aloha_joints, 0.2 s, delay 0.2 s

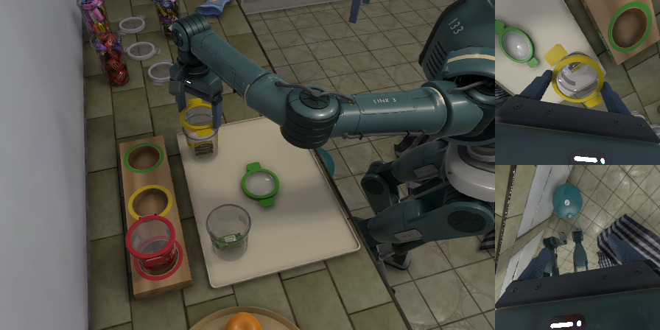R joints 109 52 -90 120 -72 97 -111, 371 -189 194, 0 0 -100, 0 -100 0, 110. L joints 97 44 -93 64 -89 96 -74, 571 354 139, -1 5 -100, 100 -8 -1, 92. Torso joints 374. Base. Camera 146 897 772, 31 -56 -77, -88 -48 0
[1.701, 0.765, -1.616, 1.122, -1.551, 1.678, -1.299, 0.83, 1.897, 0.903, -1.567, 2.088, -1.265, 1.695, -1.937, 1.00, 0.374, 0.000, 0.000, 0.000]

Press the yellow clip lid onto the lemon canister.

[1.708, 0.748, -1.678, 1.171, -1.601, 1.653, -1.240, 0.75, 1.897, 0.904, -1.567, 2.088, -1.265, 1.695, -1.937, 1.00, 0.374, 0.000, 0.000, 0.000]
